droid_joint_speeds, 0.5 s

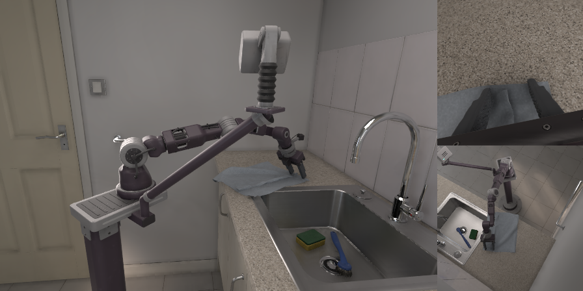R joints 32 76 36 35 -39 40 4, 765 -306 929, 56 -13 -82, -24 -97 0, 56. Camera -315 -684 1359, 76 60 -27, 62 -78 2

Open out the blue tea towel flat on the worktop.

[0.14, -0.02, 0.04, 0.06, 0.04, -0.02, -0.13, 0.49]
